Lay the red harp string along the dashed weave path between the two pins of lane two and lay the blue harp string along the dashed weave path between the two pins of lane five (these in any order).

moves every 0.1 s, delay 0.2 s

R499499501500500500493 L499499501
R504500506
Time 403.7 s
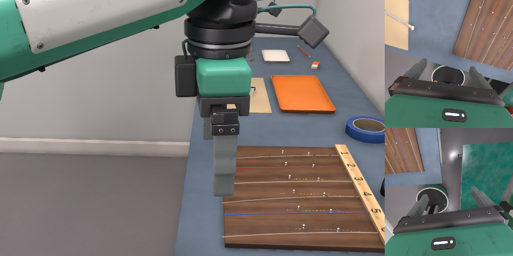C527 R507561354501600500506500400110e430520301 L524584484499600500506500400110e464541553

R512502515500501500487
R522505526
R530508534499501500488
R534511538499502499500
R535513539500502499488e538495536
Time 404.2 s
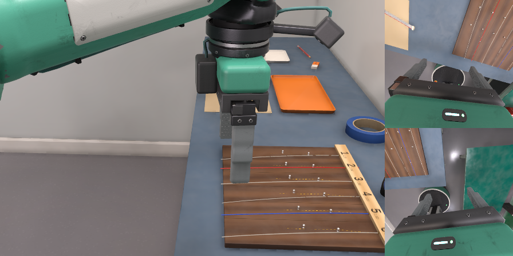C527 R514563362500600500505500400081e436518305 L524584484499600500506500400110e464541553

R534514538500502499500
R533515537500502499488
R533518537
R533520536500502499487
R533523535
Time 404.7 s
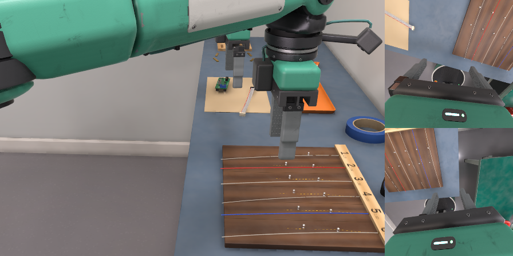C527 R533572382500600500501500400055e456517323 L524584484499600500506500400110e464541553

R531526534500502499488
R529530532
R527534529499502499494
R524538526e520524543
R520542522500502499500e517524540
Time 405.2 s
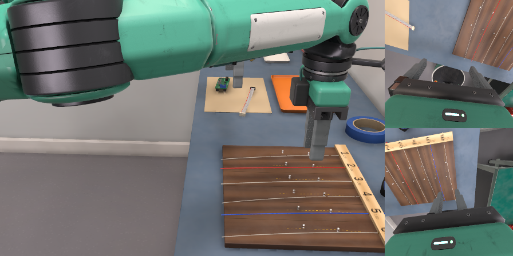C527 R548585399500600500499500400030e471524345 L524584484499600500506500400110e464541553

R516544517e512527533
R511544511500501499500
R506539506500501499500
R502530502
R500518500500501499500
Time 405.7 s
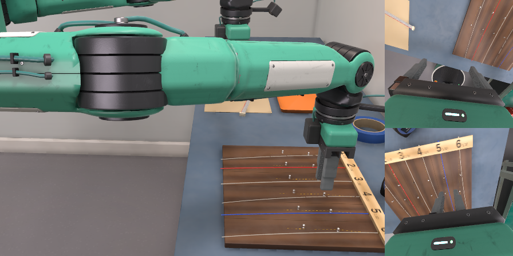C527 R559610410500600500495500400024e478537363 L524584484499600500506500400110e464541553

R499506499
R498500500
R498499500500500500500
hold
R499499500500500500491
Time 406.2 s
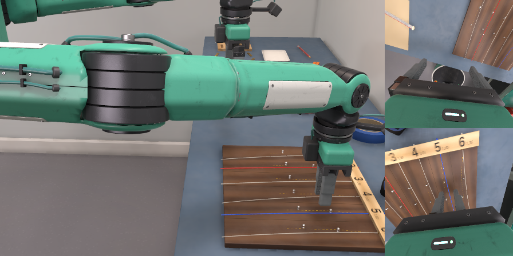C527 R560617411500600500494500400024e479542365 L524584484499600500506500400110e464541553

R498505500
R496515501500500500488
R495520501
R496517500
R498511500
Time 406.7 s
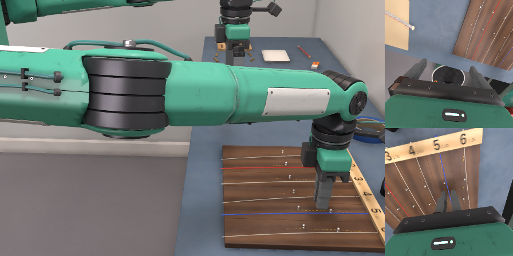C527 R559621411500600500494500400012e479543365 L524584484499600500506500400110e464541553

R499506500
hold
hold
R498499500500500500488
hold
hold
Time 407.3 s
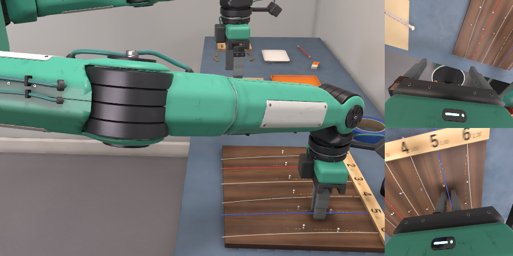C527 R559626411500600500494500400012e479547366 L524584484499600500506500400110e464541553

hold
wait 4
R498498500
R497498500
hold
hold
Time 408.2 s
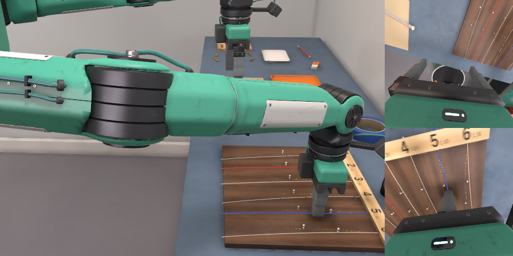C527 R559626411500600500494500400000e479547366 L524584484499600500506500400110e464541553

R498498499
R498494499
R498491500
R499490503500497500500
R499492506500493500500
R499496507500491500500
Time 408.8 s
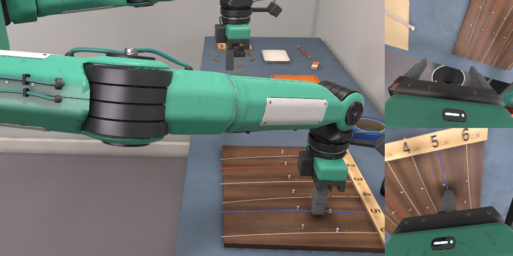C527 R558624411500600500494500400000e479545365 L524584484499600500506500400110e464541553

R499500506500491500500
R499501504500494500500
hold
hold
hold
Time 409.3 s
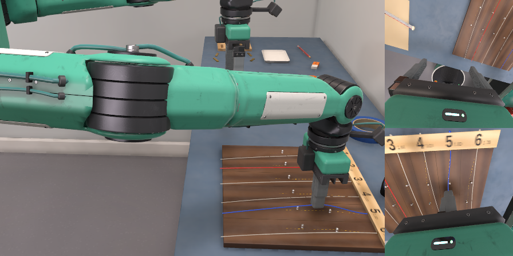C527 R559623414500600500507500400000e479545367 L524584484499600500506500400110e464541553

R497502500
R497505500
R497505500
R498503500
hold
hold
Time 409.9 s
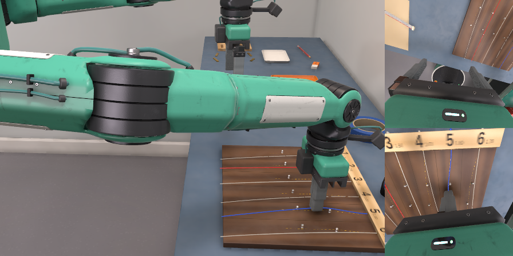C527 R558625414500600500508500400000e479546367 L524584484499600500506500400110e464541553

hold
R498499500500500500520
hold
hold
hold
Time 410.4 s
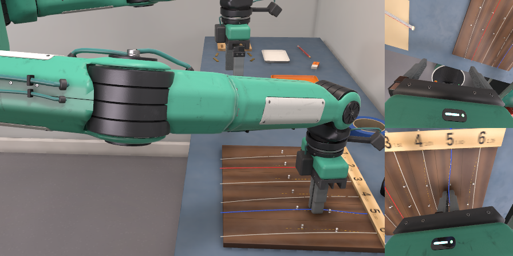C527 R558625414500600500508500400005e479547367 L524584484499600500506500400110e464541553

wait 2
R499491502500501499500
R499482506500502499500
R500476517500503498500
R500476530500504498500
R501480539500504498500
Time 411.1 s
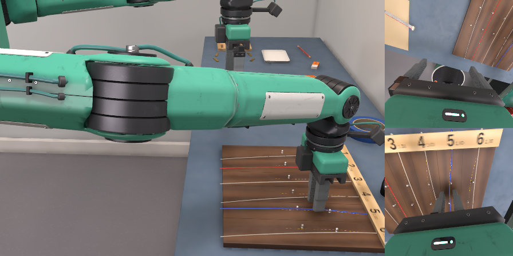C527 R558622415501600500506500400020e479545367 L524584484499600500506500400110e464541553

R501487542500504497500
R501494543500504497500
R502498543500504497500
R501503541500503497500
R500507536500503497500
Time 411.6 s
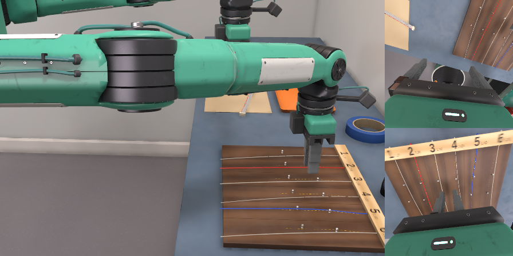C527 R559614435505600500499500400020e481542381 L524584484499600500506500400110e464541553

R500510526500503498500
R500511515
R499507506500501499500
hold
hold
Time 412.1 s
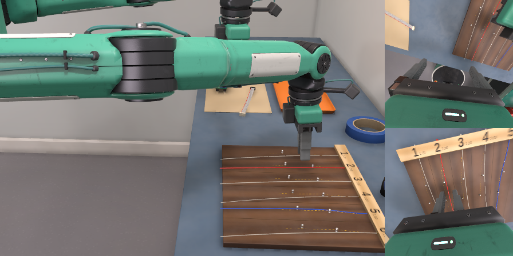C527 R560619451508600499494499400020e480547399 L524584484499600500506500400110e464541553

hold
L499499499
hold
hold
R498499498
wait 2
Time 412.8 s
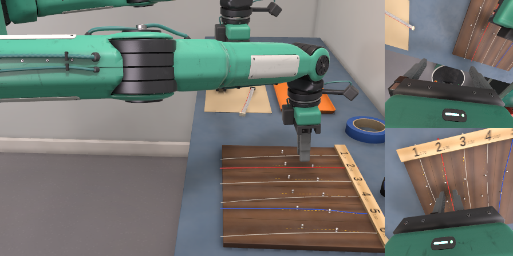C527 R560619452509600499493499400020e480547399 L524584484499600500506500400110e464541553

hold
R497506499500500500494
R497513498500500500492
R497515498
R497512499
R498506499
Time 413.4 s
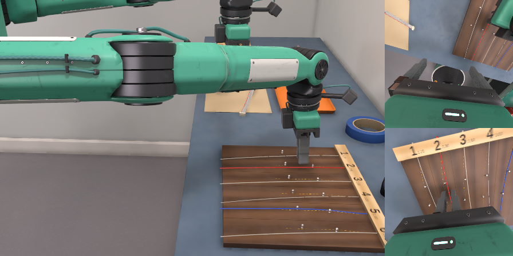C527 R560621452508600499493499400012e480549399 L524584484499600500506500400110e464541553

R498502499
R498500499
R498500499500500500488
hold
hold
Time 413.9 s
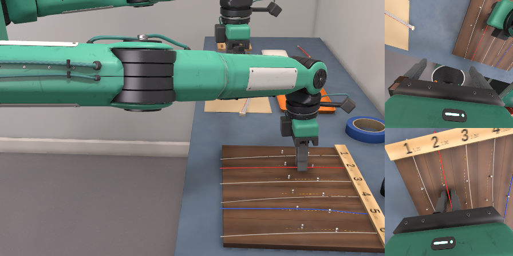C527 R560626451508600499493499400012e480551399 L524584484499600500506500400110e464541553

hold
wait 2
R498495498
R498491499
R499489502501496499500
R499491505501492500500
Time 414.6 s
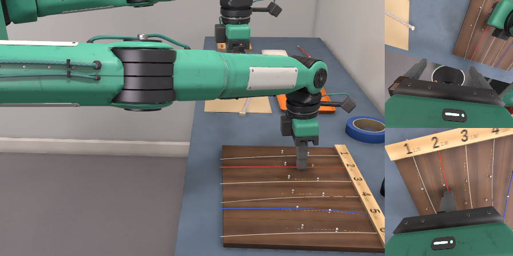C527 R560625451508600499493499400000e480551399 L524584484499600500506500400110e464541553

R499496506500491500500
R499500506500491500500
hold
hold
hold
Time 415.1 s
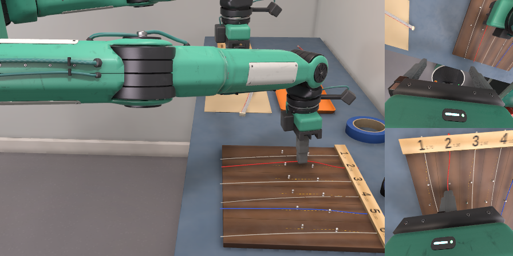C527 R561623454508600501507500400000e479550401 L524584484499600500506500400110e464541553

R497502499
R497505499
R497506499
R497503500
hold
hold
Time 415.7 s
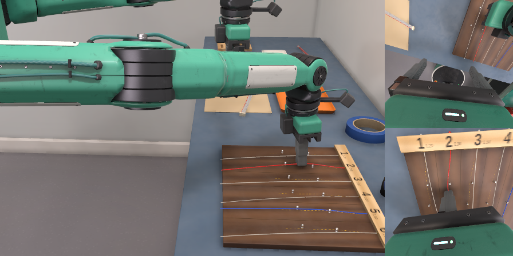C527 R560625454509600501507500400000e479551402 L524584484499600500506500400110e464541553

R498499499
hold
hold
R498499499500500500520
hold
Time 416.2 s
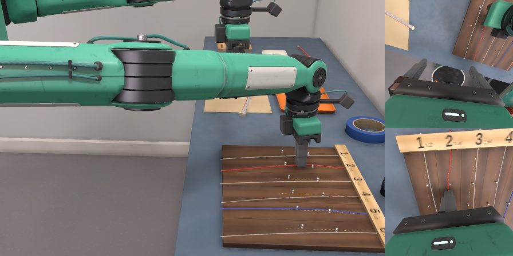C527 R560626454509600501507500400000e479551402 L524584484499600500506500400110e464541553

hold
hold
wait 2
R497488498500500500510
R497476497500500500533
R498461494
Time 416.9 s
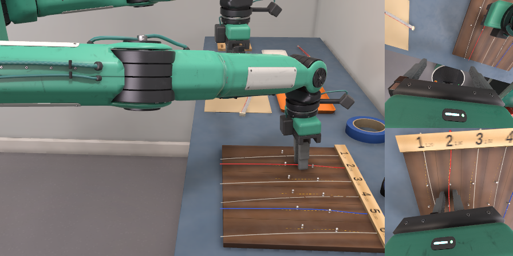C527 R560626454508600501507500400020e479552402 L524584484499600500506500400110e464541553

R498452490500500500527
R498451484e501470484
R498457481
R498466482
R498476485
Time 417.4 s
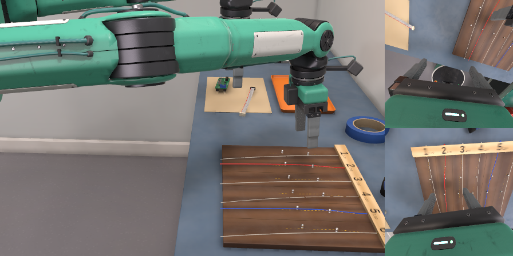C527 R560604449509600500507500400070e480539394 L524584484499600500506500400110e464541553

R499487491
hold
R498500499
hold
hold
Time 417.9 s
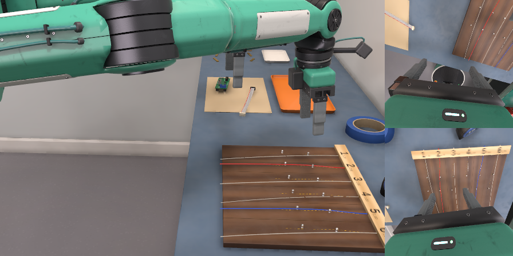C527 R560595444509600500507500400070e480532388 L524584484499600500506500400110e464541553

hold
hold
hold
hold
hold
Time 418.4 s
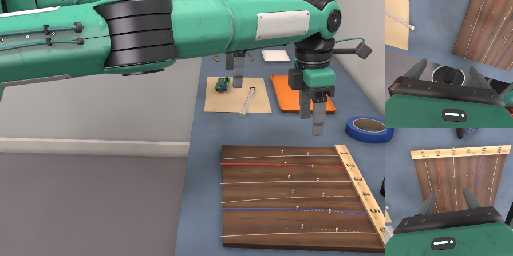C527 R560596444509600500507500400070e480532387 L524584484499600500506500400110e464541553

hold
hold
hold
hold
hold
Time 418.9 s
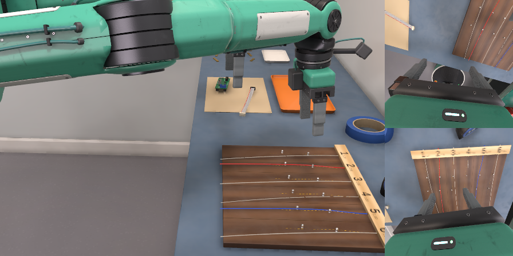C527 R560596444508600500507500400070e480532387 L524584484499600500506500400110e464541553

done
